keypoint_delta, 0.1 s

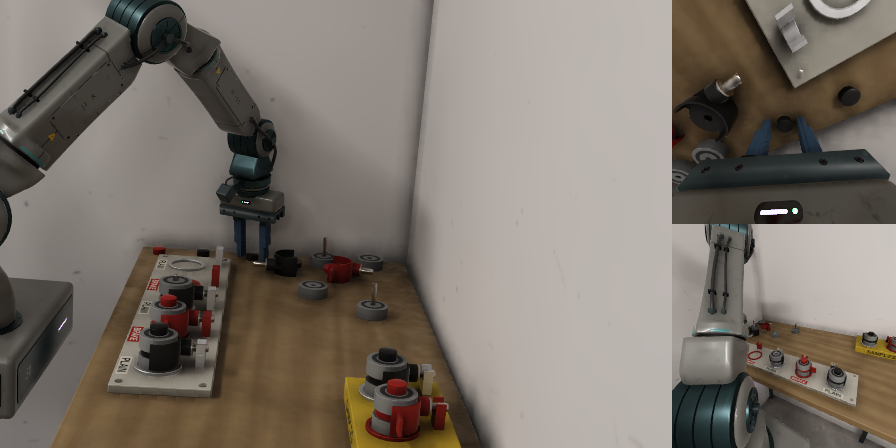R -112 527 1831, 6 99 14, -93 0 38, 36. Camera 543, 2 24 97, 100 -8 0

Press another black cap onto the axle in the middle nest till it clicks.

R500500500466499513533499486
